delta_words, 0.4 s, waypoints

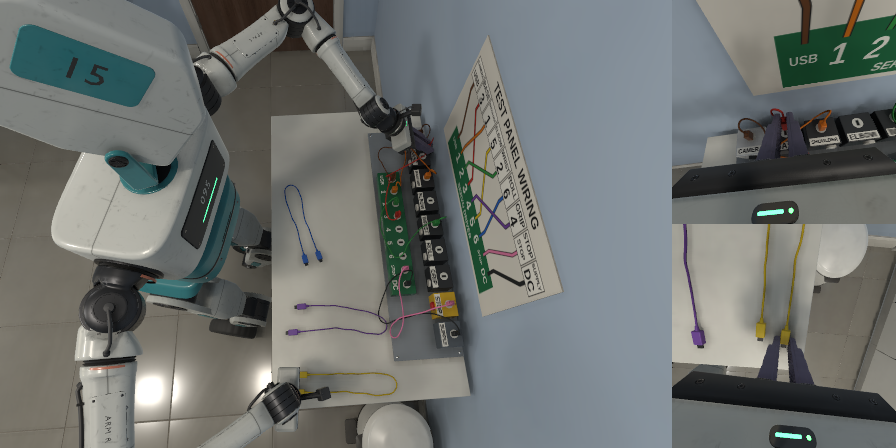R -104 1054 -74, 0 100 0, 0 0 -100, 15. L 286 946 614, 71 70 5, 7 0 -100, 11. Base. Camera 1069, 1 93 36, 100 -1 0

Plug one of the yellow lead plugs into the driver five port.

R right 0 close 15 L right 6 up 59 near 18 tipaway 0 close 11 B500500500
